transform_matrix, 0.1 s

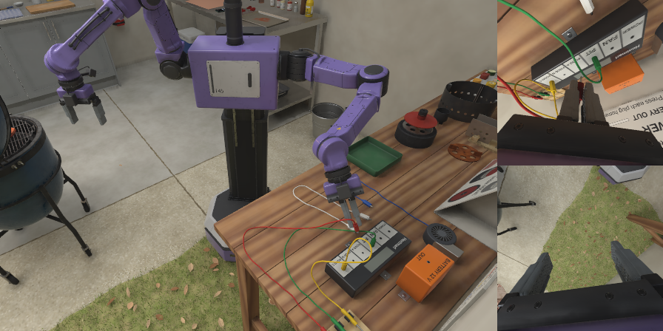R 391 -465 1097, 0 0 -100, 0 100 0, 94. L 651 404 972, 54 37 -76, -10 92 38, 11. Base. Camera 1211 201 1644, -75 -11 -65, -12 99 -3
right matrix: -1.000 0.000 0.000 0.391 0.000 1.000 0.000 -0.465 0.000 0.000 -1.000 1.097; gripper: 0.094
left matrix: -0.839 -0.101 0.535 0.651 0.127 0.919 0.372 0.404 -0.530 0.380 -0.758 0.972; gripper: 0.011
base: 0.000 0.000 0.000

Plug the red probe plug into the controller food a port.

right matrix: -1.000 0.001 0.001 0.391 0.001 1.000 0.000 -0.465 -0.001 0.000 -1.000 1.097
left matrix: -0.749 -0.407 0.522 0.672 -0.248 0.904 0.348 0.419 -0.614 0.131 -0.778 0.968; gripper: 0.000
